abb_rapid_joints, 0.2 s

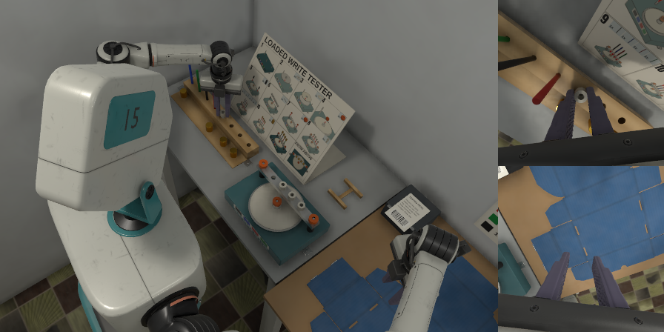R joints 123 53 -119 87 -71 89 -126, 497 -349 1040, 0 1 -100, -43 -90 -1, 40. L joints 92 62 -102 81 -88 80 -112, 500 431 885, 0 1 -100, 76 -65 0, 21. Torso joints 369. Base. Camera 41 -422 1997, 31 46 -83, 85 -53 2
T_ROB_R: MoveAbsJ [122.8,53.1,-118.7,86.8,-70.7,89.2,-125.5], vmax, fine, tool0;
T_ROB_R: g_MoveTo 39.7;
T_ROB_L: MoveAbsJ [91.6,62.0,-101.6,81.0,-88.0,80.1,-111.5], vmax, fine, tool0;
T_ROB_L: g_MoveTo 20.7;
Set_torso [369.2];
Set_base [0.0,0.0,0.0];

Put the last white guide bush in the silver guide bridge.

T_ROB_L: MoveAbsJ [94.4,62.5,-100.2,81.8,-87.4,84.0,-111.3], vmax, fine, tool0;
T_ROB_L: g_MoveTo 0.0;
